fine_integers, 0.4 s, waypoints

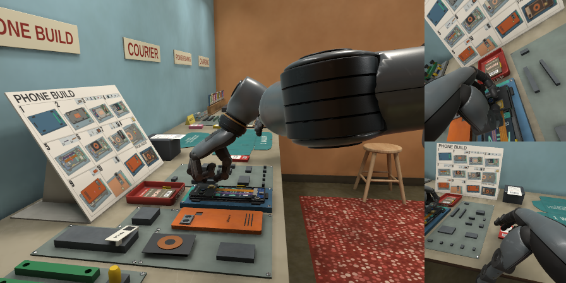R 456 -326 910, 4 52 -85, 100 -8 0, 96, tips 17 -13 122, 29 106 123, 6 107 125, -18 107 121. L 590 -19 836, -6 -3 -100, -95 -31 6, 4, tips 17 -32 108, 25 -61 109, 6 -44 74, -13 -40 66. Base. Camera 404 633 1083, 26 -94 -21, -97 -26 -3
45570,-32643,91008,-19909,-18395,-5675,9600,1689,-1272,12193,2906,10599,12348,560,10702,12460,-1797,10681,12107,59037,-1867,83627,24956,-18088,-431,418,1746,-3162,10783,2520,-6092,10934,560,-4368,7427,-1310,-4010,6640,0,0,0

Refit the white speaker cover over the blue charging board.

45540,-32685,90951,-20019,-18506,-5602,9600,1682,-1267,12194,2905,10594,12350,560,10697,12462,-1797,10676,12109,59176,-1504,84166,24947,-18096,-451,493,1755,-3066,10783,2502,-6248,10932,560,-4342,7362,-1314,-4018,6687,-4,0,9
